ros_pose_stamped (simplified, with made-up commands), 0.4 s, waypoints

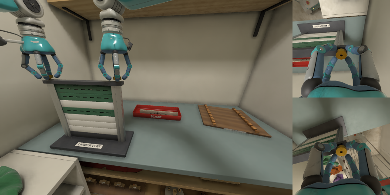R 529 13 309, -1 1 -100, -99 -13 0, 35, tips 0 -24 123, 24 0 124, 0 25 123, -24 0 123. L 620 277 308, 0 1 -100, -38 93 1, 34, tips 0 24 123, 24 0 123, 0 -24 123, -24 0 123. Base. Head -12 21. Camera 167 -18 363, 91 -19 -36, -20 -98 0
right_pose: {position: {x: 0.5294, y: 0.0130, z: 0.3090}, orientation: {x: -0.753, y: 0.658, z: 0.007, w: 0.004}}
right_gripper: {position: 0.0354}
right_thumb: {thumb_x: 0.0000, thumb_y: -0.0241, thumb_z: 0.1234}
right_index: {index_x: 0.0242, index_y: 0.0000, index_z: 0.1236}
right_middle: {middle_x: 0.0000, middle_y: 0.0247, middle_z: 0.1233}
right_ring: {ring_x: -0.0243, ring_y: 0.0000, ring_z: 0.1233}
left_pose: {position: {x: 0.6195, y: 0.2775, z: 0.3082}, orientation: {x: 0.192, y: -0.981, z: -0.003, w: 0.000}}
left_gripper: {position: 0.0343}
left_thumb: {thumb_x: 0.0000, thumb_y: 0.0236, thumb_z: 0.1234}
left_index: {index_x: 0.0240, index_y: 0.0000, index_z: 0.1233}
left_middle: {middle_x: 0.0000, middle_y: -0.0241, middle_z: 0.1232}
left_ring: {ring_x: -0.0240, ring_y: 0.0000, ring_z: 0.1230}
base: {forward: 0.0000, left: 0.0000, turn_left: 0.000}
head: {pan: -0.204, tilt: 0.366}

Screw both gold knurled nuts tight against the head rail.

right_pose: {position: {x: 0.5298, y: 0.0118, z: 0.3083}, orientation: {x: -0.781, y: 0.624, z: 0.007, w: 0.004}}
right_gripper: {position: 0.0085}
right_thumb: {thumb_x: 0.0000, thumb_y: -0.0156, thumb_z: 0.1234}
right_index: {index_x: 0.0142, index_y: 0.0000, index_z: 0.1237}
right_middle: {middle_x: 0.0000, middle_y: 0.0152, middle_z: 0.1234}
right_ring: {ring_x: -0.0159, ring_y: 0.0000, ring_z: 0.1234}
left_pose: {position: {x: 0.6191, y: 0.2776, z: 0.3081}, orientation: {x: 0.239, y: -0.971, z: -0.004, w: 0.000}}
left_gripper: {position: 0.0088}
left_thumb: {thumb_x: 0.0000, thumb_y: 0.0178, thumb_z: 0.1235}
left_index: {index_x: 0.0156, index_y: 0.0000, index_z: 0.1234}
left_middle: {middle_x: 0.0000, middle_y: -0.0157, middle_z: 0.1233}
left_ring: {ring_x: -0.0158, ring_y: 0.0000, ring_z: 0.1231}
